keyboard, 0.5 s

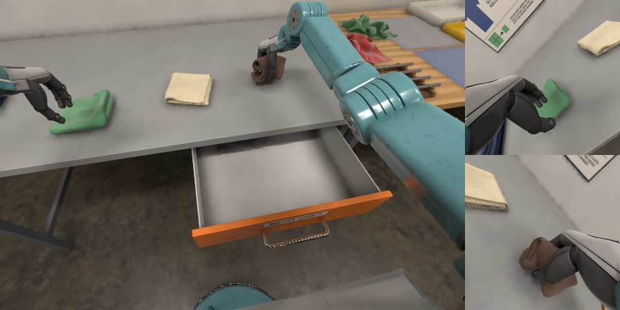R 111 384 614, -1 100 2, -43 -2 90, 16, tips 15 31 125, 22 61 125, 4 62 125. L -401 319 358, -2 100 7, 19 7 -98, 36, tips 15 -22 124, 21 -72 125, 4 -72 126. Base. Head -12 54. Camera 1242, 0 81 58, 100 0 0

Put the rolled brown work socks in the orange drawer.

R> d23 r22 s32 e2 x1
